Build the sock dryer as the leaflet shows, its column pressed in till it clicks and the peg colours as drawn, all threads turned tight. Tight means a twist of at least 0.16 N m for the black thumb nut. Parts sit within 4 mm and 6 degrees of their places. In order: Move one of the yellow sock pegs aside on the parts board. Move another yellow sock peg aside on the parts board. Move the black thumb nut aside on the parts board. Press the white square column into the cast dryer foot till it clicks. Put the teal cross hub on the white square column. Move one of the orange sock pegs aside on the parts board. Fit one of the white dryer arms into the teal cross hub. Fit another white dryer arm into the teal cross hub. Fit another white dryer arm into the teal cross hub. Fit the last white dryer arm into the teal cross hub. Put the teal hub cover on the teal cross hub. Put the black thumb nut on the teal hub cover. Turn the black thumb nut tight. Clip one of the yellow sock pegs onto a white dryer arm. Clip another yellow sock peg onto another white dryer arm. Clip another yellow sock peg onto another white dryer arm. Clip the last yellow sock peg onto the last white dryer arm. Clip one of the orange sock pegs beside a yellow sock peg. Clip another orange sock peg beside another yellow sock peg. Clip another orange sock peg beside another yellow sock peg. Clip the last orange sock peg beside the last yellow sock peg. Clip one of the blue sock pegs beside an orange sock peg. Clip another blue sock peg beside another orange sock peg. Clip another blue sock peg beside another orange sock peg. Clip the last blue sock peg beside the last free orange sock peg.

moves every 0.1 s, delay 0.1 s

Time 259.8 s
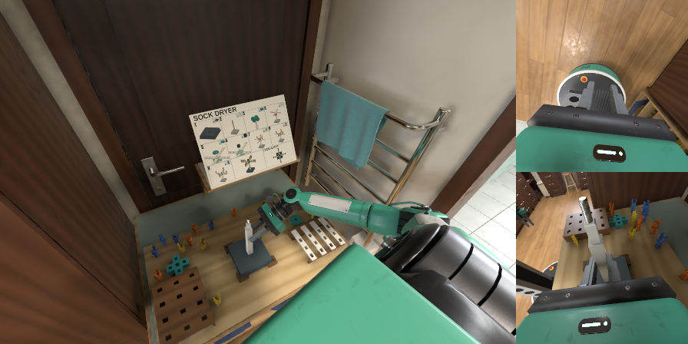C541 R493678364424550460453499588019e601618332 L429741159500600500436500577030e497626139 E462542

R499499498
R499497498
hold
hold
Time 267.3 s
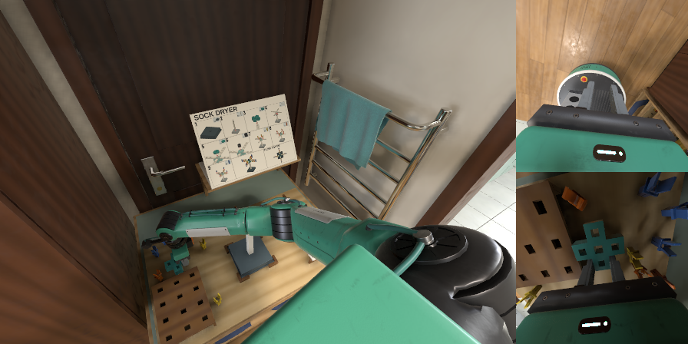C541 R434701355500600500455499589027e523623344 L430741158500600500436500577030e498626139 E462542

R527457505499524500500
R532452506499528500500
R535449506499531499500
R535449506499532499500
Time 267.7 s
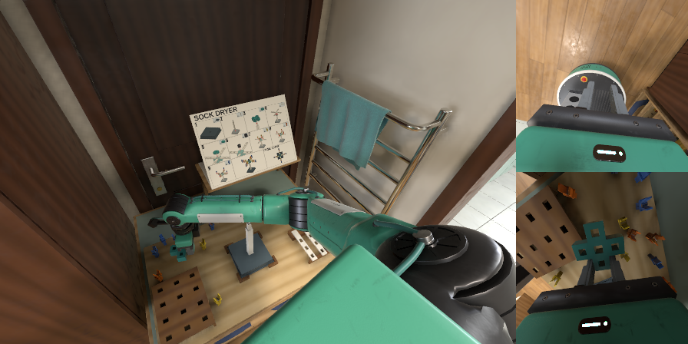C541 R444682357499600500486500599027e537621349 L430741158500600500436500577030e498626139 E462542

R534449506499531499500
R535448506500531499500
R536452506499531499500e530488508
R539457507499532500500e532487507
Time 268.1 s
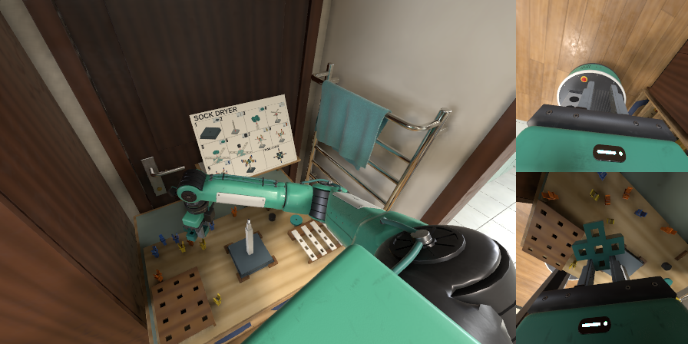C541 R459660360500600500532500595027e550617353 L429741158500600500436500577030e498626139 E462542

R544469509499532500500e540481507
R549481510499531499500e546480504
R549493510499528499500
R546500508500525500500
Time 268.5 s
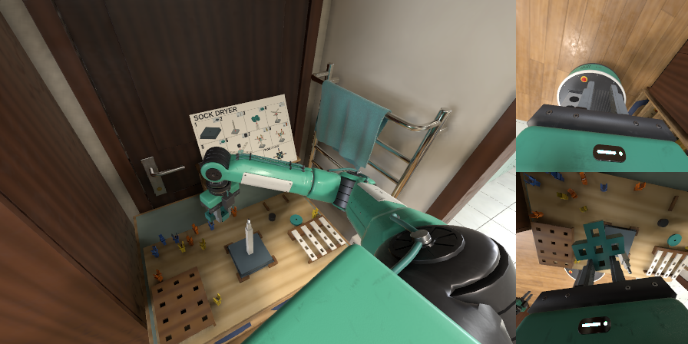C541 R477647364499600500571500570027e567610356 L429741158500600500436500577030e498626139 E462542

R534502506500518500500
R521501503500511500500
R509500501500505499500
hold
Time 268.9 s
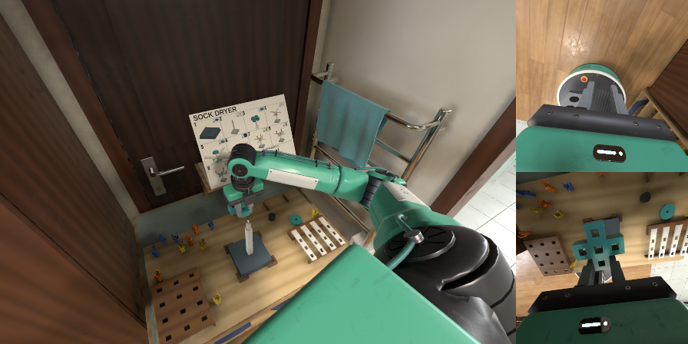C541 R492647367499600500588501548027e581607353 L429741158500600500436500577030e497626139 E462542

hold
R500499499
hold
hold
